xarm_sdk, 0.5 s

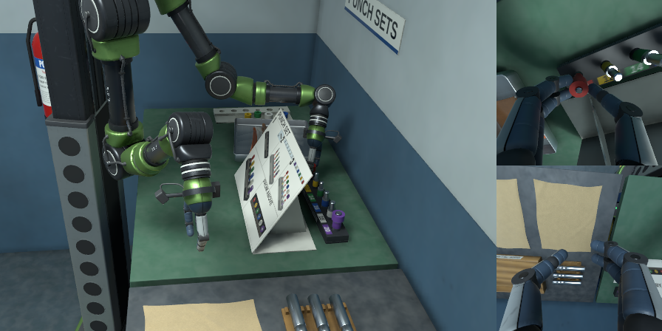R 307 -478 1098, 0 0 -100, -37 93 0, 34, tips 0 -26 146, 12 25 147, -12 25 147. L 591 182 905, 0 -1 -100, -21 -98 1, 22, tips 0 21 146, 12 -18 146, -12 -17 146. Base. Camera 453 -1310 1798, -5 85 -52, 100 8 4
right.set_servo_cartesian([306.6, -478.3, 1097.9, -179.9, -0.2, -158.2])
right.set_gripper_position(229)
right.move_thumb(0.0, -26.0, 145.5)
right.move_index(11.5, 25.0, 146.6)
right.move_middle(-11.5, 25.3, 146.5)
left.set_servo_cartesian([590.7, 182.3, 905.4, 179.7, 0.0, -12.2])
left.set_gripper_position(146)
left.move_thumb(0.0, 21.0, 145.8)
left.move_index(11.5, -18.1, 145.9)
left.move_middle(-11.5, -17.4, 146.5)
base.move(0.0, 0.0, 0.0)

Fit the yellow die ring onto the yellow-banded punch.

right.set_servo_cartesian([306.7, -478.1, 1098.0, -179.9, -0.2, -158.2])
right.set_gripper_position(231)
right.move_thumb(0.0, -26.2, 145.8)
right.move_index(11.5, 25.3, 146.8)
right.move_middle(-11.5, 25.6, 146.7)
left.set_servo_cartesian([590.0, 183.6, 905.1, 179.7, -0.1, -12.2])
left.set_gripper_position(191)
left.move_thumb(0.0, 23.2, 145.7)
left.move_index(11.5, -21.8, 146.4)
left.move_middle(-11.5, -22.4, 146.5)
base.move(-0.1, 0.1, 0.0)
